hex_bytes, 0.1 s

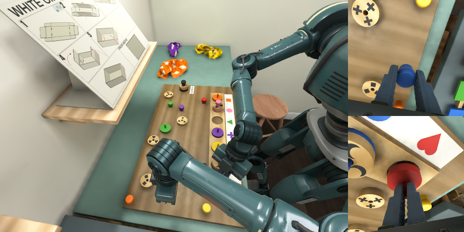R 121 595 244, -31 91 -28, 66 -1 -75, 6. L -41 530 188, -1 100 0, -16 0 -99, 25. Base. Camera 658, -5 73 69, 100 6 0

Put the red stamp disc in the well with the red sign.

80F80681D800800800FFD800800800800800800FDB800800800
